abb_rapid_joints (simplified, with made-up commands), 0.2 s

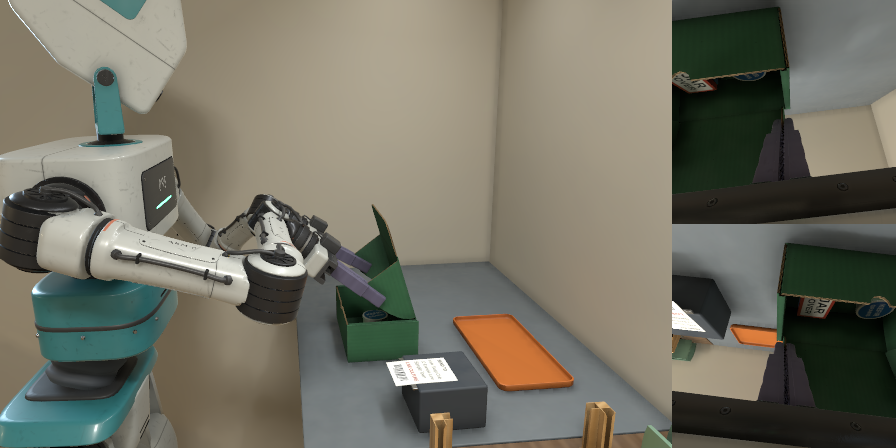R joints 74 7 -88 106 23 -98 92, 526 47 128, 78 2 -62, -1 100 1, 2. L joints 16 39 -28 136 3 -84 49, 519 237 131, 85 7 -52, -8 100 -1, 2. Torso joints 393. Base. Camera 409 -970 542, 4 97 -25, 100 -4 -2
T_ROB_R: MoveAbsJ [74.1,6.5,-88.1,105.6,23.2,-98.1,92.0], v10, fine, tool0;
T_ROB_R: g_MoveTo 2.4;
T_ROB_L: MoveAbsJ [16.4,39.2,-28.5,135.8,2.9,-84.0,49.3], v10, fine, tool0;
T_ROB_L: g_MoveTo 2.4;
Set_torso [392.8];
Set_base [0.0,0.0,0.0];

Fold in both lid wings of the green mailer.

T_ROB_R: MoveAbsJ [71.9,6.4,-97.0,108.1,9.8,-99.1,98.9], v200, fine, tool0;
T_ROB_R: g_MoveTo 4.0;
T_ROB_L: MoveAbsJ [4.7,41.1,-30.1,135.5,-14.6,-69.0,56.3], v300, fine, tool0;
T_ROB_L: g_MoveTo 4.0;
Set_base [0.3,0.1,0.0];
